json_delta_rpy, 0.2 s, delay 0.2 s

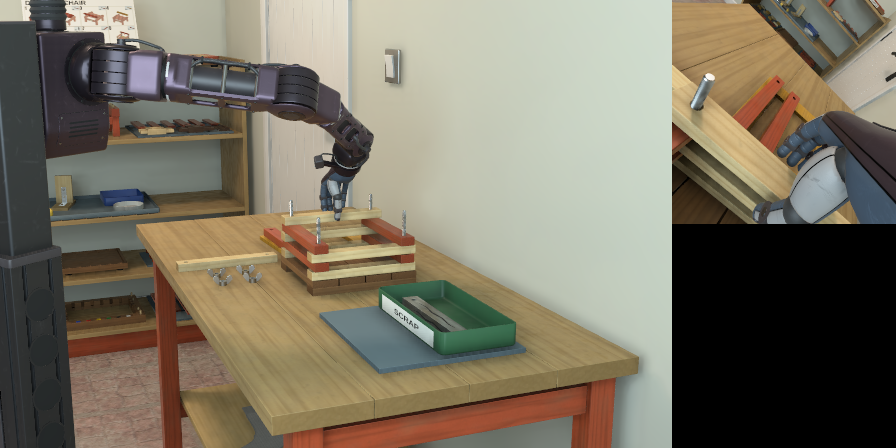R 546 -284 118, 0 0 -100, 54 84 0, 46, tips 13 10 105, 18 69 106, 3 68 105, -10 68 102, -24 67 92. Base. Camera -1029 -1426 544, 79 57 -23, 58 -81 -1

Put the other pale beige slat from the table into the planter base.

{"arm": {"position": {"x": -0.3, "y": 0.6, "z": 8.2}}}
